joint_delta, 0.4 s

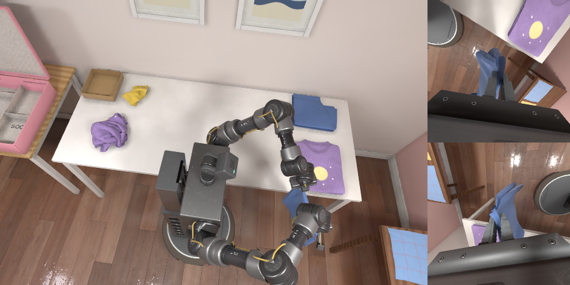R joints 137 17 -113 96 -70 31 63, 552 -128 1124, 25 7 -97, -93 -27 -26, 10. L joints 143 4 -113 99 -69 35 108, 498 63 1123, 25 8 -97, 93 27 26, 10. Torso joints 644. Base. Camera 95 -436 2344, -3 48 -88, 99 14 4

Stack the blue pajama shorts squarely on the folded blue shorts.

R501501501502500500501496 L501499501501499501501496 B624500501
